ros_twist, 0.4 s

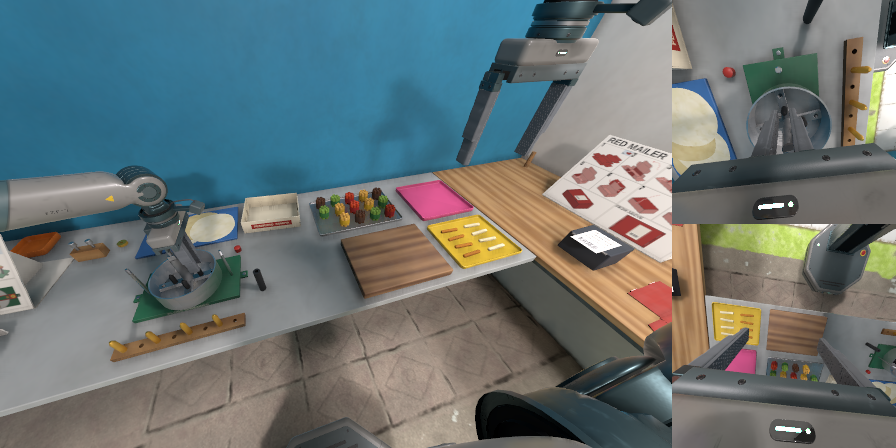R 442 -427 419, 0 0 -100, 0 100 0, 128. L 630 250 91, 0 0 -100, -100 -1 0, 20. Base. Camera 136 -24 599, 72 -21 -67, -28 -96 0

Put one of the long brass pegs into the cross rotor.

right_twist: {linear: {x: 0.000, y: 0.000, z: 0.000}, angular: {x: 0.00, y: 0.00, z: 0.00}}
right_gripper: {position: 0.128}
left_twist: {linear: {x: -0.004, y: 0.002, z: 0.200}, angular: {x: 0.00, y: 0.00, z: 0.00}}
left_gripper: {position: 0.020}
cmd_vel: {linear: {x: 0.000, y: 0.000}, angular: {z: 0.000}}
